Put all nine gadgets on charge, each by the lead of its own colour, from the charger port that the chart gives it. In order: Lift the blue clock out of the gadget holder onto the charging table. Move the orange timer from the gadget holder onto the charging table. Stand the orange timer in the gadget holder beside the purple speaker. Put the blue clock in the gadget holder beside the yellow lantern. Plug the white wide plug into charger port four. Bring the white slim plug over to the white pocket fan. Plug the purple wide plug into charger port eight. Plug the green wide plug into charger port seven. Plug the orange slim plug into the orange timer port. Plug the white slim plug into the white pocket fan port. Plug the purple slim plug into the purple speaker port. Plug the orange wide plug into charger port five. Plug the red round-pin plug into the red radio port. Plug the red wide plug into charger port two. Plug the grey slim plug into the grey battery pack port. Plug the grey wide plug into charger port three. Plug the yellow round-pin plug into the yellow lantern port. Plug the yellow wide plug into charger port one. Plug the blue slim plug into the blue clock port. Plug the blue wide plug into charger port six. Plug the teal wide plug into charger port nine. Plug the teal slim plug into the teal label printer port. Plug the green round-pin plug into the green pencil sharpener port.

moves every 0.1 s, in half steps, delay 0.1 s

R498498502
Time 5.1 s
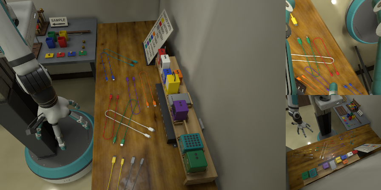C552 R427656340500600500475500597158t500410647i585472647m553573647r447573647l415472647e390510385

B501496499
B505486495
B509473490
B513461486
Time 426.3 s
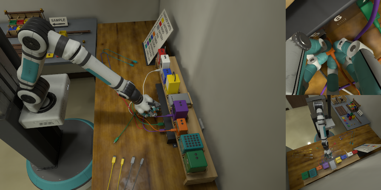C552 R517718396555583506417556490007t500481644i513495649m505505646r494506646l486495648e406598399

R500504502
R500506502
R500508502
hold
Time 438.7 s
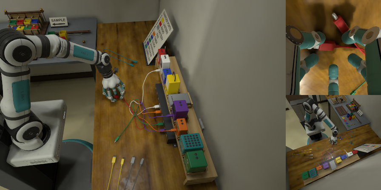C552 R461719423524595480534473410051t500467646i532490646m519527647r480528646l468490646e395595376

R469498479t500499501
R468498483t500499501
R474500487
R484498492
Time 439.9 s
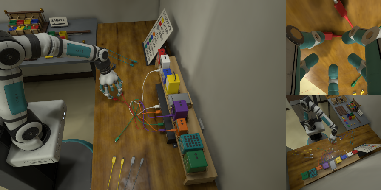C552 R464708427512598487535483408052t500466647i532490646m519527647r480528646l468490646e394594372

R545484527514502518500
R541484527512502516500
R526490517508502510500
hold
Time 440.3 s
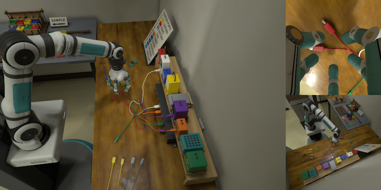C552 R471706432502600493535493406052t500466647i532490646m519527647r480528646l468490646e402597375

hold
hold
hold
hold
R498522498508496504500t500501499m500499500
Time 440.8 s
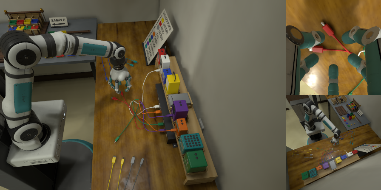C552 R471706431503600494535493406052t500466647i532490646m519527647r480528646l468490646e401597375

R500546500514492506500t500506498i494502498m496494498r504494498l506502498
R500548498512494504500t500502500i499500500m499499500r500499500l501500500
R498538498t500502499i497501499m498497499r502497499l504501499
R498528498t500508497i489503496m493490495r507490496l512504496
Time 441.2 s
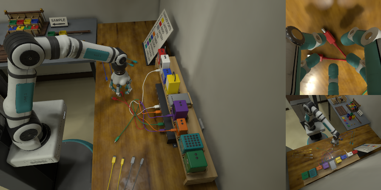C552 R471716432499600501538501408046t500469646i530491646m518524646r481525646l470490646e405598376

R498522498t500499501i501499501m501501501r500501501l499500501
R498516498i503499502
R498510498t500495502
R498508498
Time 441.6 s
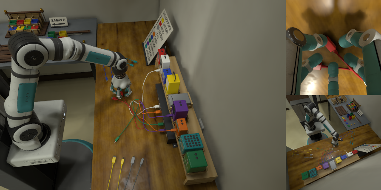C552 R471720432499600501538501408044t500469647i529491646m517524646r483524646l471491646e406599378

R500508498
R500506498
R500506498
R498506498
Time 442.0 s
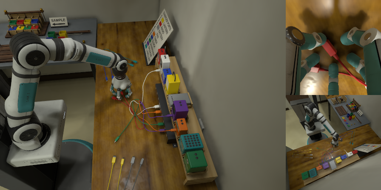C552 R471721432499600501538502408047t500469646i530490647m518525647r482526647l470490647e407600378

Rt500498501
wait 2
Rt500501501i497501500m498497500r502497500l503501500
R500506496500500500500t500503501i495501500m497495500r503496500l505501500
Rt500498501m497495500r503496500
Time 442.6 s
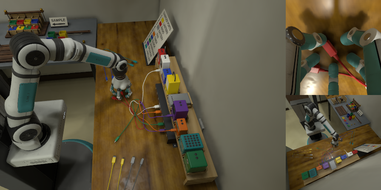C552 R471721432499600502539502408043t500470646i528491647m517523647r483524647l472491647e407600378

Ri495502500m497495500r503496500l505501500
Ri495502500m496495500r503496500l505502500
Ri495502500m496496500r503496500l505502500
Ri495502500m496496500r503495500l505502500
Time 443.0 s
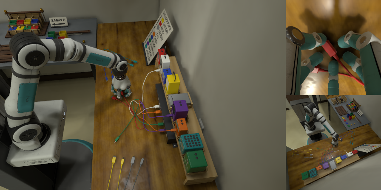C552 R471721432499600502539502408036t500469646i522493647m513518647r486519647l477493647e407599378

R498506498500500500500i495502500m496495500r503495500l505502500
Ri495502500m497495500r503495500l505502500
R498508498500502502500i495502500m497495500r503495500l505502500
Ri494502500r503495500l505502500
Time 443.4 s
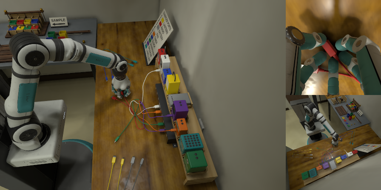C552 R471721432499600503538503408027t500469646i517495647m509513647r490514647l483495647e407600378

R498508496500500500500t500501500i497501499m498498499r501498499l503501499
Rt500502500i498500498m498498498r501499498l502500498
Rm498498499r501499499l502500499
Ri499500499m499498499
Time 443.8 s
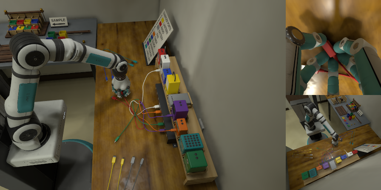C552 R471721432499600504538504408023t500470646i513496645m508511646r491512646l486496646e407599378

hold
R498504496t500503499i498501499m498497498r502498498l503501498
R498498496t500506499i493502497m495493496r505494496l507502496
R498488496l507502496
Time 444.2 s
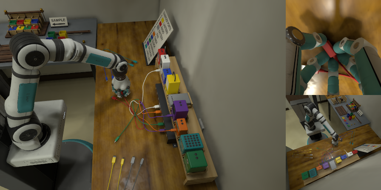C552 R471721432499600504538504408021t500470646i512496645m507510645r492510645l487496645e407599377

R500482496t500506498i493502496l507502496
R500478498t500505498m495494496r504495497
R500478498t500503499i493503496m495494496r504495497l508503496
R498480498
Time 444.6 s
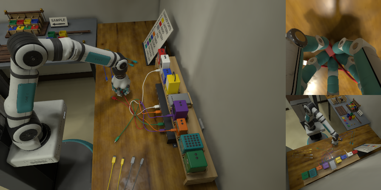C552 R471717432499600503538503408014t500476644i512495645m506508645r493508644l487496646e405598376

R498486498
Rt500501500i494503497m496496498r504497498l507503497
Rt500500501i495502498m497497498r503498499l505502497
hold
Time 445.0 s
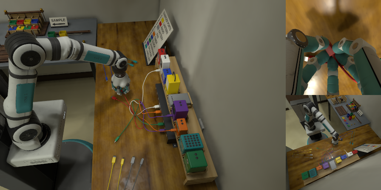C552 R471715432499600503538503408015t500476645i512495646m506508645r493509645l487495646e405598376

Rt500501500i494503498m497496498r503497498l506502497
Ri495503498r503497499
Rt500500499m497497499r503498499l505502498
R498496500
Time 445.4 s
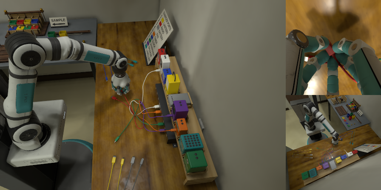C552 R471715432499600503538503408015t500475645i512495647m507508646r493509646l487495646e405598376

Rt500500501i496502498l505502498
R500496498t500500501m497498498r502499499l504502498
Rt500499501i497502499m498498499
Rl504502498
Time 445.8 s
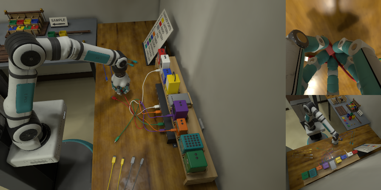C552 R471715432499600503538503408016t500475646i512495647m507508647r492509646l487495647e405598376

hold
Rr502499499l503501499
Rm498498499
Rr502499500
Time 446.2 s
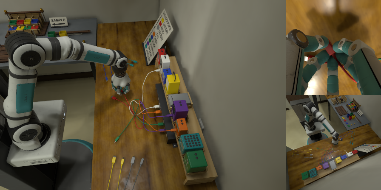C552 R471715432499600503538503408017t500474646i512495647m507508647r492509646l487495647e405598376

R498496498t500502499i494503497m496496497r504497498l507502497
hold
R498496498m496495497
R498496498r504497498
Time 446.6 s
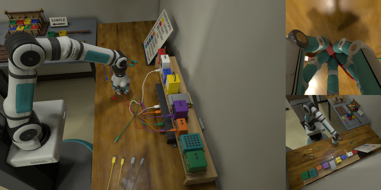C552 R471715432499600503538503408015t500476645i512495647m507508647r492509646l487495647e405598376

Rt500502500i493503496m495495497r504496497l507503496
Ri492503495m495494495r505495496l508503495
Rt500502499i491504495m494493495r505494496l509504495
Rt500502499i491504495
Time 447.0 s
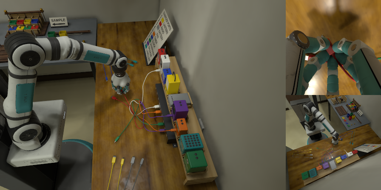C552 R471715432499600503538503408012t500478645i512495647m506507646r493508646l487495647e405598376

hold
Ri492504496m495495497r505496497
R498496498t500499501i494503497m496496498r504497498l507503497
hold
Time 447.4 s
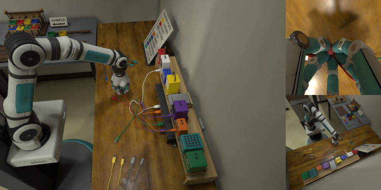C552 R471714432499600503538503408012t500478645i512495647m506507647r493508646l487495648e404598375

R498496498
R500496500i494503497r503498498
Rt500499500m497497498l506503497
R498498498i495503497
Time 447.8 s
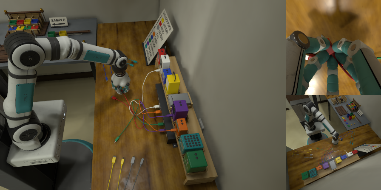C552 R471714432499600503538503408013t500477645i512495648m506507647r492508646l487495648e404598375

Rt500499501i495503498r503498499l505502498
hold
hold
R498496498t500502499i492504496m495495497r505496497l508503496
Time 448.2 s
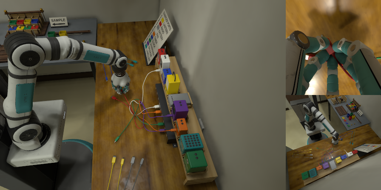C552 R471714432499600503538503408014t500476646i512495648m507508647r492508647l487495648e404598375

Rt500503499m495494497r505495497l509504496
R500496498m495494496l509504495
R500496498t500502499i490504495m494493495r506494496l510504495
Rt500503499i489505494m493492495r507493495l512504494
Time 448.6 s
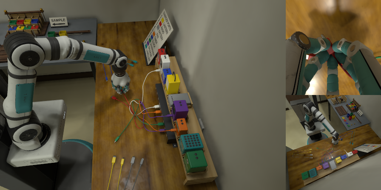C552 R471714432499600503538503408011t500479645i512495648m506507647r493507647l487495648e404598375

R498496498i488505494m493492495r507493495
Ri488505493m493492494l512505493
Rm493492494r507493495l513505493
R498498500
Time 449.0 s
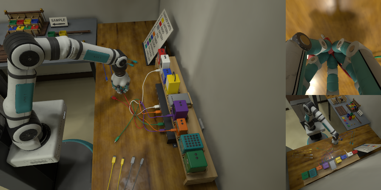C552 R471713432499600503538503408008t500481645i511494648m505506647r494506646l488495649e404598375

R500498510i489506494m494493495
R503498526500502500500r506494496l512505493
R507498546500506500500
R510498562498510500500l512505494
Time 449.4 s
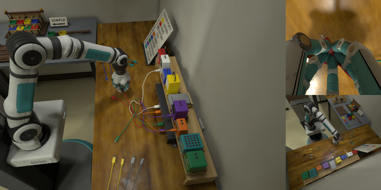C552 R472713438499600503536503407008t500481644i512494649m506506647r494506647l488495649e406599378

R512500570498514502500
R512500572498518502500l511505494
R514498570496520500500
R514496572496522498500
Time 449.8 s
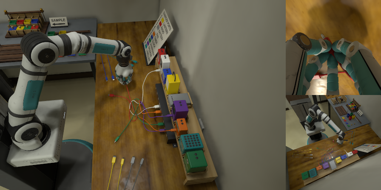C552 R476714456498600499522500402008t500482644i512494649m506506647r494506647l488495649e412606389

R516498572500520498500
R516498570500518498500
R513498558502514498500
R509498544502508496500
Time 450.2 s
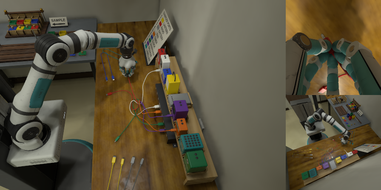C552 R479714469499600499511499401008t500482644i512494649m506506647r494506647l488495649e416614398

R505496524l512505493
hold
R500496498502500500500
Rl511505494
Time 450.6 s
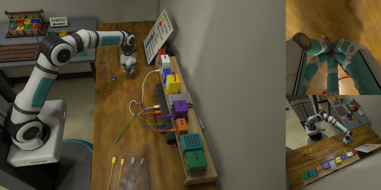C552 R480714472500600500509500400008t500482644i512494649m506506647r494506647l488495649e417616400

R498498498
hold
hold
hold
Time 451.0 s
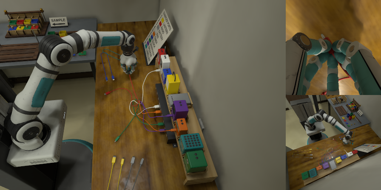C552 R480714472500600500509500400008t500482644i512494649m506506647r494506647l488495649e417616399

hold
hold
hold
hold
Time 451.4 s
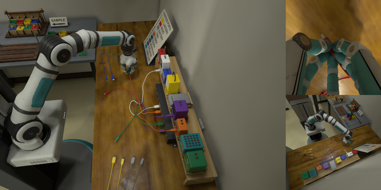C552 R480714472500600500509500400008t500482644i512494649m506506647r494506647l488495649e417616399

hold
hold
hold
hold
